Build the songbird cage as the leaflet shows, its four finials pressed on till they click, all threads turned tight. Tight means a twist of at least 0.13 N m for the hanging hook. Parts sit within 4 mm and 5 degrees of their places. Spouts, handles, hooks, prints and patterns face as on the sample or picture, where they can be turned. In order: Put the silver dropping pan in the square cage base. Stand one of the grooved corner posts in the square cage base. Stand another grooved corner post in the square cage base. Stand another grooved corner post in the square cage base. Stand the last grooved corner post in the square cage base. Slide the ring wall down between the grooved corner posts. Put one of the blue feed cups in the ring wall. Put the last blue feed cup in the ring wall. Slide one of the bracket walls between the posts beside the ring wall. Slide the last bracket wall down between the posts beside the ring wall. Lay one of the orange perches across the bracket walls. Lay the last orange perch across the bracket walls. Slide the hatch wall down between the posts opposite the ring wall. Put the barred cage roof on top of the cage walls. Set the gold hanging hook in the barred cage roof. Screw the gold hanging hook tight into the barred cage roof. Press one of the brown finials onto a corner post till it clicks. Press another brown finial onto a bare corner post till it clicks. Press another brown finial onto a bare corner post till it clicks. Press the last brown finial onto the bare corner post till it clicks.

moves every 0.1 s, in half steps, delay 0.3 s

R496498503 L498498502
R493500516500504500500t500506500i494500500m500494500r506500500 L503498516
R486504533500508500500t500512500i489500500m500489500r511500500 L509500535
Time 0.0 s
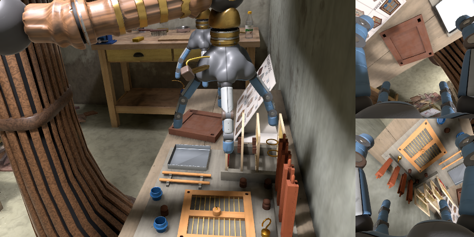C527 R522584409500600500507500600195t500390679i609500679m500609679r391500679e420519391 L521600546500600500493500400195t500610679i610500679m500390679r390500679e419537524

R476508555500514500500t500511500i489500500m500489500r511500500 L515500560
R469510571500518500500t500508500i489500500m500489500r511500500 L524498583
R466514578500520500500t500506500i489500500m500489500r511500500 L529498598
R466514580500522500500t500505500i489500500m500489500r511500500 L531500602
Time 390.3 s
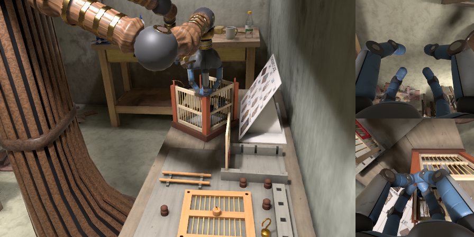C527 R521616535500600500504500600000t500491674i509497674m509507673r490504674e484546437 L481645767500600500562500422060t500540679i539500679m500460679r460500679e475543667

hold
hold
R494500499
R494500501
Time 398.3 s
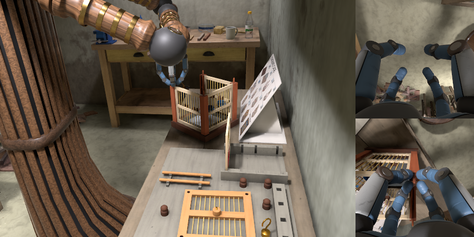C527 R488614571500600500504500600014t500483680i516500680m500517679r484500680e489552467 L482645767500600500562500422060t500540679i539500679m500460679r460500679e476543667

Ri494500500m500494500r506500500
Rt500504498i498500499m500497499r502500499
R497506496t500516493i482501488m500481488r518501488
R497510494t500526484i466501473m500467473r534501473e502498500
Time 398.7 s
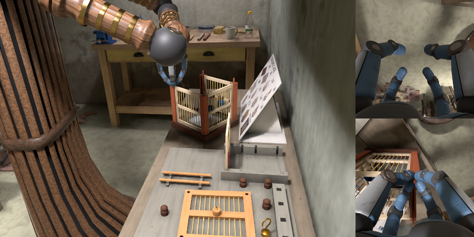C527 R488614571500600500504500600009t500484679i512499680m500513680r488499680e489552467 L482645767500600500562500422060t500540679i539500679m500460679r460500679e476543667

R499512494t500531478i457500462m500458462r543501462
R499514494t500529478i458500463r542500463
R497518494
R497522494
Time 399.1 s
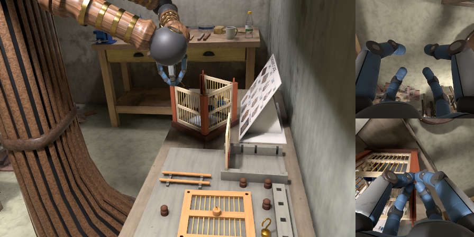C527 R488615570500600500503500600000t500490678i510500678m500510678r490500678e489552466 L482645767500600500562500422060t500540679i539500679m500460679r460500679e476543667

R497524494
R497528494
R495532497
R498500498
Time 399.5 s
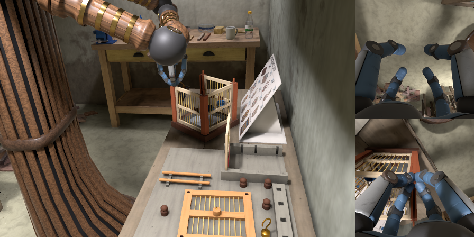C527 R488615570501600501504499600000t500490677i510500678m500510678r490500678e489552465 L481645767500600500562500422060t500540679i539500679m500460679r460500679e475543667

hold
hold
R495500497
hold
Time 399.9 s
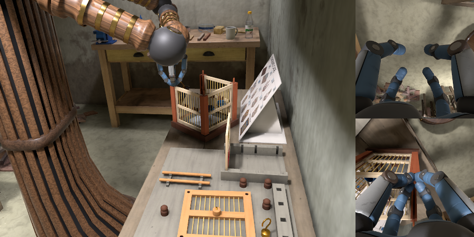C527 R488615570500600500504500600000t500490677i510500678m501510678r490500678e489552466 L482645767500600500562500422060t500540679i539500679m500460679r460500679e475543667

hold
R493502495
R493506495
R493508495
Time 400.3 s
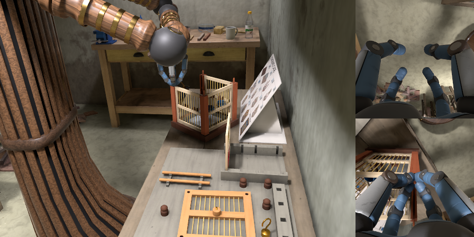C527 R488615570500600500504500600000t500490677i510500678m500510678r490500678e489552466 L482645767500600500562500422060t500540679i539500679m500460679r460500679e476543667

hold
R495508495
R495508495
R495506495
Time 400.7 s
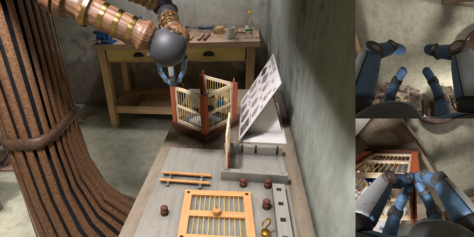C527 R487615570501600501504499600000t500490677i510500678m500510678r490500678e489552465 L482645767500600500562500422060t500540679i539500679m500460679r460500679e476543667

R495502495
R495502497
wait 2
R498498498500500500500
hold
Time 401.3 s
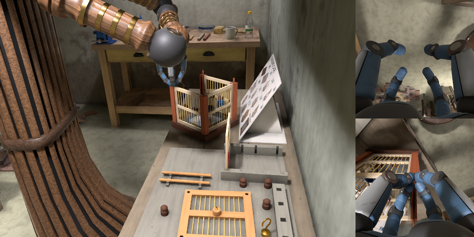C527 R487615569501600501504499600000t500490677i510500678m500510678r490500678e489553465 L482645767500600500562500422060t500540679i539500679m500460679r460500679e476543667

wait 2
Rt500518488i473500481m500473481r527500481
R495502497t500503498i495500497m500495497r505500497
Rt500499500i501500500m500501500r499500500
Rt500498500i502499500m499502500r498501500
Rt500498499i502499499m499502499r498500499
Rt500498500i503499500m500503500r498501500
Rt500492500i509500500m500509500r491501500
Rt500486501i516500501m500516501r484500501
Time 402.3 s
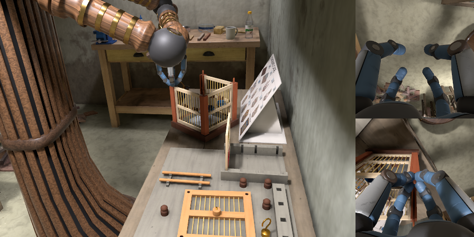C527 R487615569501600501504499600006t500487678i512500678m500512678r487500678e488553465 L482645767500600500562500422060t500540679i539500679m500460679r460500679e476543667

Rt500485501i517500501m500517501r482500501
Rt500493501m500515501r485499501
Rt500500501i502501501m500504501r494499501
Ri497501501m500497501r502500501
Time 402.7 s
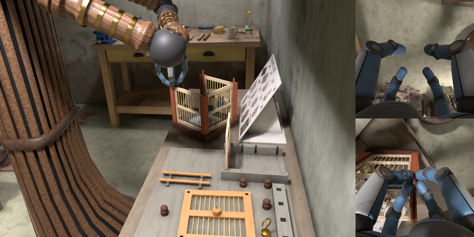C527 R487615569500600500504500600026t500476678i523499678m500522677r479501677e488553465 L482645767500600500562500422060t500540679i539500679m500460679r460500679e476543667

Rr505500501
hold
hold
hold
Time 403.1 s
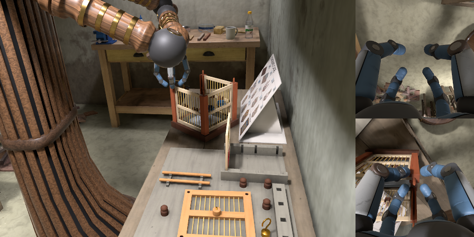C527 R487615569500600500504500600035t500474679i528500679m500529679r470500679e488553465 L482645767500600500562500422060t500540679i539500679m500460679r460500679e476543667

hold
R498500498
R498492498
R498472498
R500456488500502500500
R499456462500510500500e505482471
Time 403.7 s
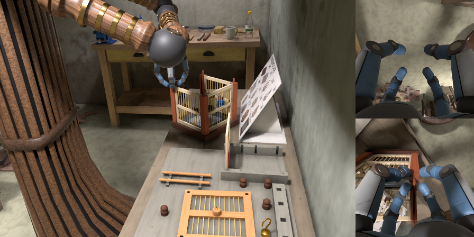C527 R487615569500600500504500600033t500474679i526500679m500527679r473500679e488553465 L482645767500600500562500422060t500540679i539500679m500460679r460500679e476543667

R502470433500518500500e507466438
R503490410500524500500e497472417
R505510399500526502500e478496406
R505530399500526502500e462516407
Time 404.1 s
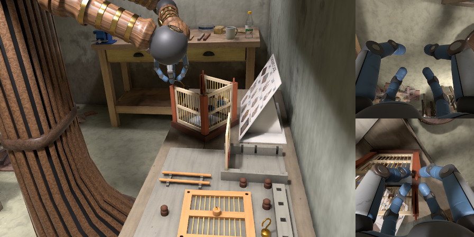C527 R487607564501600501509499600033t500474679i526500679m500527679r473500679e490548457 L482645767500600500562500422060t500540679i539500679m500460679r460500679e476543667

R504542404498526500500
R501546406498526500500
R503546406498526500500
R505544406500526500500
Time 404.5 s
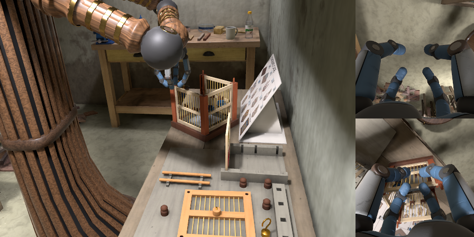C527 R489611543501600501528499596033t500474679i526500679m500527679r473500679e482550436 L482645767500600500562500422060t500540679i539500679m500460679r460500679e476543667

R505544406500526500500e439512424
R503546406498524500500
R505546406498524500500
R505544406500526500500
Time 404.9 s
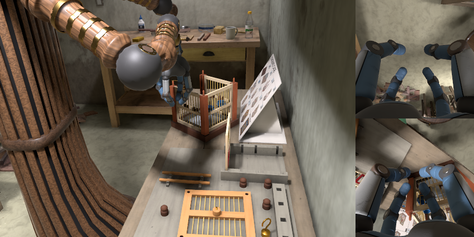C527 R490621523501600501546499589033t500474679i526500679m500527679r473500679e467555417 L482645767500600500562500422060t500540679i539500679m500460679r460500679e475543667

R505544406500526500500 L498498498
R503546406498524500500
R503546406498524500500e425516459
R503546406500526500500
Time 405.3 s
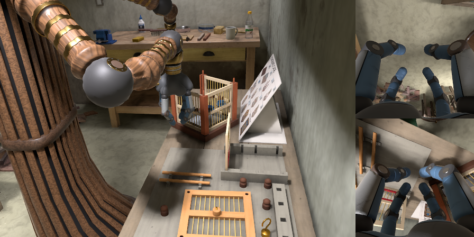C527 R492633500500600501564499577033t500474679i526500679m500527679r473500679e451558403 L482645767500600500562500422060t500540679i539500679m500460679r460500679e475543667

R503544410500526500500
R503542416498522500500
R504540432498518500500
R502538459500512500500
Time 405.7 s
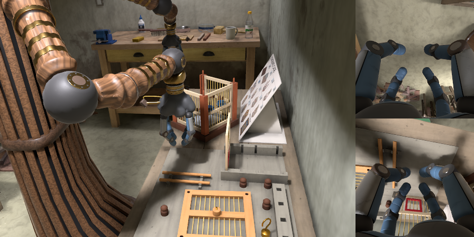C527 R492642482500600501576499565033t500474679i526500679m500527679r473500679e434560393 L482645767500600500562500422060t500540679i539500679m500460679r460500679e475543667

R499528484
R497514494
hold
hold
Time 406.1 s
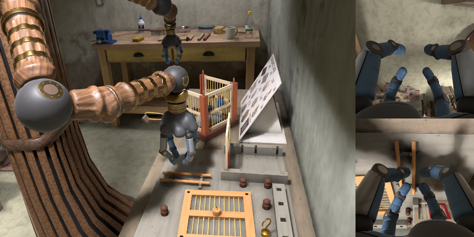C527 R493651470500600501583500556033t500474679i526500679m500527679r473500679e427562391 L482645767500600500562500422060t500540679i539500679m500460679r460500679e475543667

R509512496
R519528494498500498500
R515540495
R507544497
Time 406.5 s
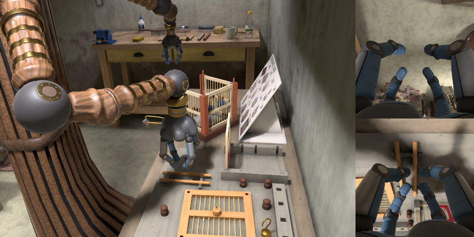C527 R493652470500600500583500556033t500474679i526500679m500527679r473500679e427562392 L482645767500600500562500422060t500540679i539500679m500460679r460500679e475543667

R502540498
R500530498
R500516498
hold
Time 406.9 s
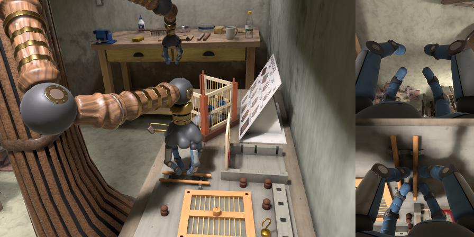C527 R497662469500600499583500556033t500474679i526500679m500527679r473500679e428565395 L482645767500600500562500422060t500540679i539500679m500460679r460500679e475543667

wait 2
Rt500506500i494500500m500494500r506500500
Rm500490500
R498498498t500506500i494500500m500494500r506500500
Rt500505499i494500499m500494499r506500499
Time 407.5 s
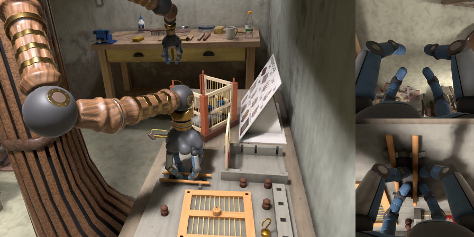C527 R497664469500600499583500556030t500475679i525500679m500526679r474500679e428566395 L482645767500600500562500422060t500540679i539500679m500460679r460500679e475543667

Rt500503498i496500498m500496498r504500498
Rt500503498i496500497m500495497r504500497
Rm499495497
Rt500502499r502501499
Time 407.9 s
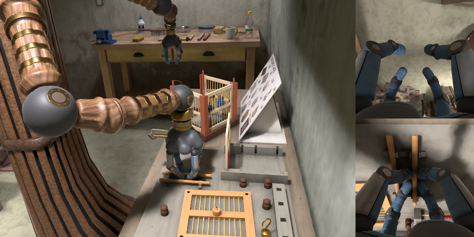C527 R497664469500600499583500556018t500481679i519501679m501519679r481500679e428566395 L482645767500600500562500422060t500540679i539500679m500460679r460500679e475543667

Ri498498499m498497498
hold
hold
R498498498
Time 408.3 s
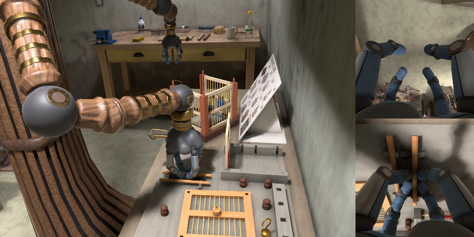C527 R497664469500600499583500556017t500481678i519501678m501518678r481499678e428566395 L482645767500600500562500422060t500540679i539500679m500460679r460500679e475543667

Rr502502499
Rm498496498
R498488498t500503498i497497499
R498466500r503502498
R502444512498498500500
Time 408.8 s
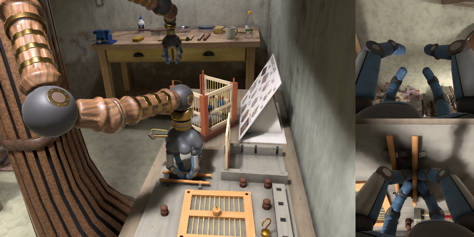C527 R497664469500600499583500556017t500481678i519501678m501518678r481499678e428566395 L482645767500600500562500422060t500540679i539500679m500460679r460500679e475543667

R508430529496496499500e543478504
R512424551493492497500m497495498
R515424566491488496500
R516428572489486496500r503503499
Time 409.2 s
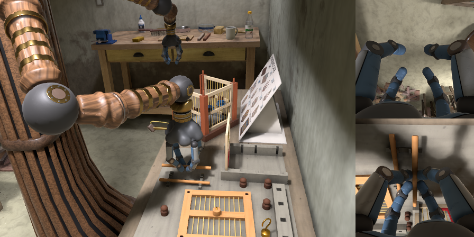C527 R498651474501600497582500558017t500481678i519501678m501518678r482499677e432563394 L482645767500600500562500422060t500540679i539500679m500460679r460500679e475543667

R516430574487488498500
R518430574487488498500
R518428574489488498500e593474564
R516428574489486498500e604448564
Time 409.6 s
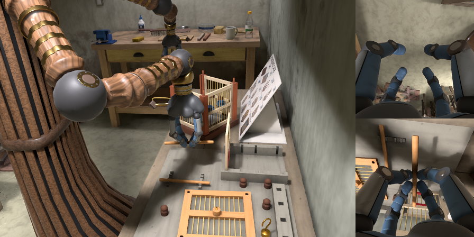C527 R502637488504599490577503564017t500481678i518501678m500518678r481500678e449560403 L482645767500600500562500422060t500540679i539500679m500460679r460500679e475543667

R516428574489486498500e613422568
R516430574489488498500e614398574
R518428572489488498500e609380583
R518430574487488498500i497496499e593394592
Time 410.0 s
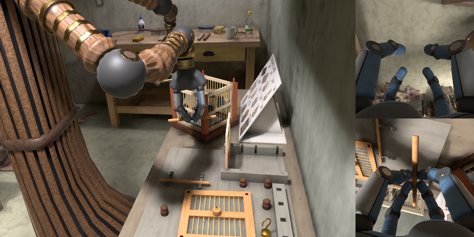C527 R506621504507598482570508571017t500481678i518501678m501518678r481500678e471549416 L482645767500600500562500422060t500540679i539500679m500460679r460500679e475543667

R517436578487486498500e578402603
R518452586488486500500e564426614
R522474594486484501500e553442628
R522498598486484499500e542450639
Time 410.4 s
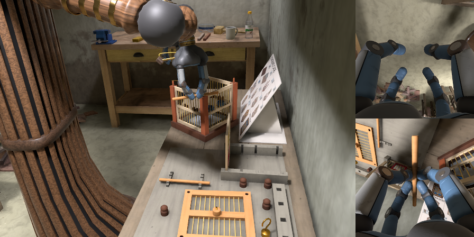C527 R510606521511596473563514576017t500481678i518500678m501518678r481500678e492525436 L482645767500600500562500422060t500540679i539500679m500460679r460500679e475543667

R525510599486484499500e528470639
R522520598486484499500e514498638
R522524596486484499500
R521530592486484499500
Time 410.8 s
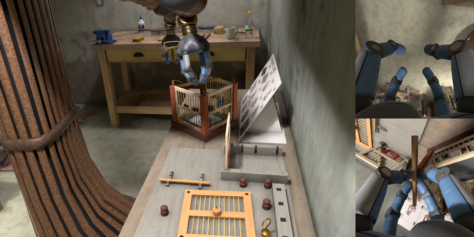C527 R517605545514592463553525581017t500481678i518500678m501518678r481500678e501515466 L482645767500600500562500422060t500540679i539500679m500460679r460500679e476543667

R520536586486486501500
R514548563490488500500e479530606
R505564528e483534560
R500568500502492498500e489534518
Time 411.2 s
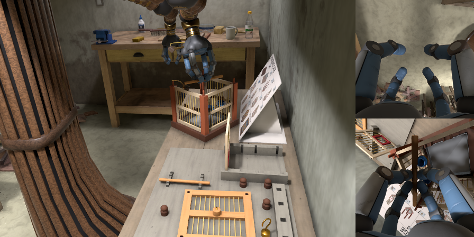C527 R521611562517587455545534583017t500481678i518500678m501518678r481500678e500519495 L482645767500600500562500422060t500540679i539500679m500460679r460500679e476543666

R499558486502484498500
R503542485502476498500
R502532487502472500500
R502526489502472500500
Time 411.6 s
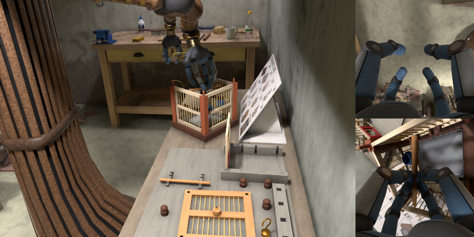C527 R523624566521586454538536585017t500481678i518500678m501518678r481500678e497524501 L482645767500600500562500422060t500540679i539500679m500460679r460500679e476543666

R500522490502474500500
R502520489500478500500e499514484
R502514491500482500500
R499510494502488500500
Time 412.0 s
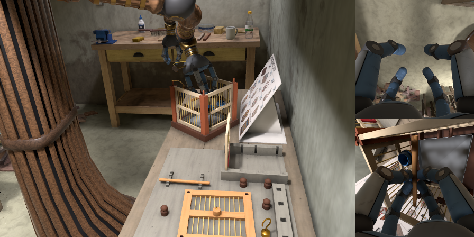C527 R524631564530586460520536591017t500481678i518500678m501518678r481500678e498526497 L482645767500600500562500422060t500540679i539500679m500460679r460500679e476543667

hold
hold
hold
R500500498
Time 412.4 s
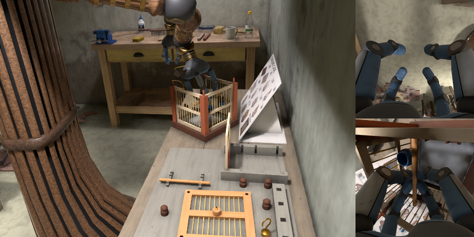C527 R525633563534587463511535593017t500481678i518500678m501518678r481500678e498527495 L482645767500600500562500422060t500540679i539500679m500460679r460500679e476543666

R500504500
R500508500500502500500
R500510498
R498508498
R496508499i496496498m496496498
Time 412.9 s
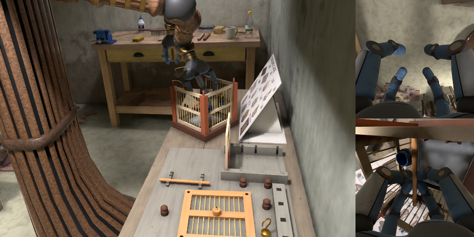C527 R525635564533587463512535593017t500481678i518500678m501518678r481500678e497528495 L482645767500600500562500422060t500540679i539500679m500460679r460500679e476543666

R498508498
R498508498
R498506498
R498506498
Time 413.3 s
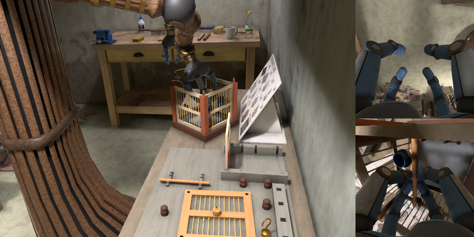C527 R525637564533587463512535593017t500481678i518500678m500518678r481499678e497530496 L482645767500600500562500422060t500540679i539500679m500460679r460500679e476543666

R498508498
hold
hold
Ri497497498m497496498r502503499
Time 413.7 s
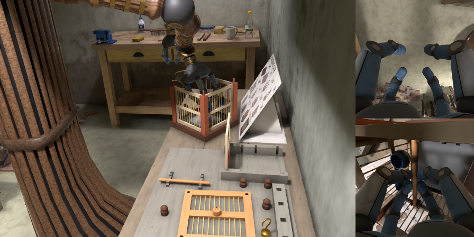C527 R525639564534586463512535593017t500481678i518500678m500518678r481499678e496531496 L482645767500600500562500422060t500540679i539500679m500460679r460500679e476543666

Rt500501499i499499499m499498499r501501499
Rt500499500i501500500m500501500r499500500
R498500498t500499500i501500500r499500500
Rt500498500i502500500m499502500r498501500
Rt500498500i503499500m499503500r497501500
Rt500495500i505499500m500506500r495501500
Rt500495500i505500500m500506500r495500500
Ri504500501r497500501
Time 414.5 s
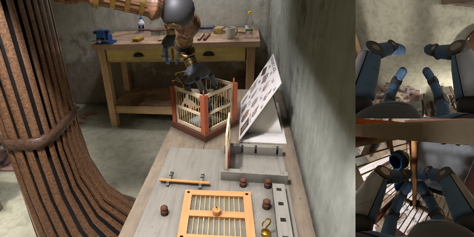C527 R525639564534587463512535593023t500478678i521500678m500521678r478500678e496531496 L482645767500600500562500422060t500540679i539500679m500460679r460500679e476543666

Rm500502501r498500501
hold
Ri501500500
Rt500500501
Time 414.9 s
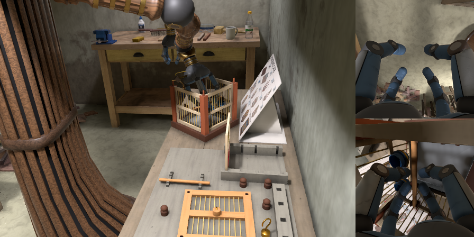C527 R525639564534587463512535593033t500473679i526500679m500526679r474500679e496531496 L482645767500600500562500422060t500540679i539500679m500460679r460500679e476543666

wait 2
R497480496
R497456496
R499430494e513458492
R496410491500502500500e515446485
R492402477504506501500e516448466
R486404460506510501500e515450440
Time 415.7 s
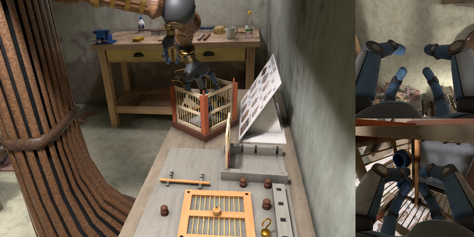C527 R525631563534587463512535593032t500474679i526500679m500526679r474500679e498526494 L482645767500600500562500422060t500540679i539500679m500460679r460500679e476543666

R482418434510514500500e512460421
R474438415514518501500e505474397
R470454404517522503500e496488383
R469468398517524503500e488496380
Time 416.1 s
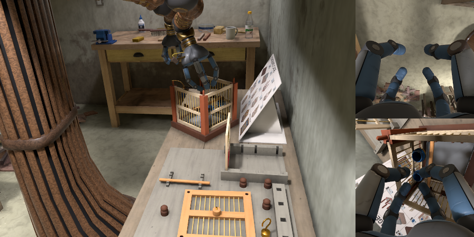C527 R522611555532588466518530594032t500474679i526500679m500526679r474500679e502515480 L482645767500600500562500422060t500540679i539500679m500460679r460500679e476543666

R468484396517526503500e479502376
R466500394515526505500e469514378
R466516396515524505500e459524379
R467530400515524505500e452528385
